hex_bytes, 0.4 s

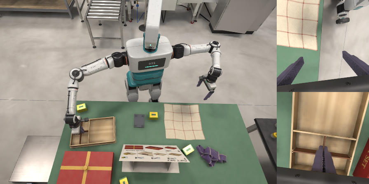R -424 1173 363, 0 100 0, 12 0 -99, 3. L 562 1044 669, 0 100 0, -21 0 98, 128. Base. Camera 2017, 2 84 53, 100 -2 0

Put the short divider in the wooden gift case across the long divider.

7FF800878800800800FF3800800800800800800000800800800
